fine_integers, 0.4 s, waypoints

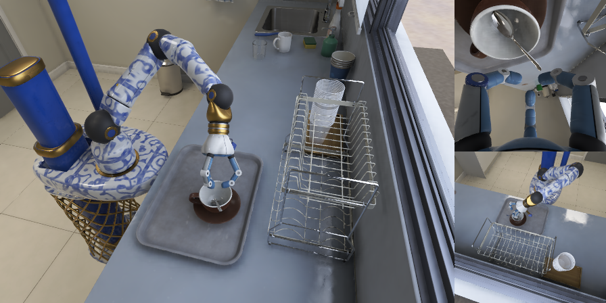R 497 -136 1039, 11 -67 -73, 70 -47 54, 30, tips 0 -24 133, 20 11 132, -20 12 132. Camera 671 -597 1660, -20 68 -70, 97 26 -3
49711,-13640,103872,22041,9550,-2324,3014,0,-2351,13281,1956,1146,13231,-1991,1158,13235

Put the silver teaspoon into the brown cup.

49227,-10625,109392,22035,9517,-2383,5849,0,-3697,13903,3286,1913,13984,-3205,1865,13886
